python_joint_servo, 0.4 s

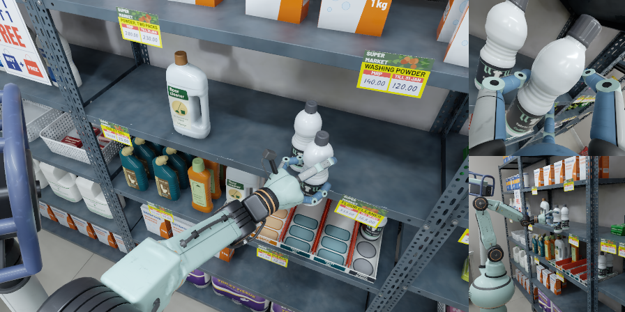R joints 7 -19 137 34 -39 61, 467 -149 505, 88 -47 2, -47 -88 3, 77, tips 0 -36 147, 40 32 147, -41 31 147. Torso joints 313. Base. Camera -122 -197 1071, 66 29 -69, 40 -91 0
arm.servo_j([0.128, -0.326, 2.388, 0.598, -0.686, 1.056])
arm.gripper.move(0.077)
arm.move_thumb(0.000, -0.036, 0.147)
arm.move_index(0.040, 0.032, 0.147)
arm.move_middle(-0.041, 0.031, 0.147)
torso.move(0.313)
base.move(0.000, 0.000, 0.000)

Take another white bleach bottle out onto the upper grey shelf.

arm.servo_j([-0.145, -0.288, 2.309, 0.875, -0.794, 0.805])
arm.gripper.move(0.062)
arm.move_thumb(0.000, -0.009, 0.138)
arm.move_index(0.031, 0.016, 0.145)
arm.move_middle(-0.030, 0.016, 0.145)
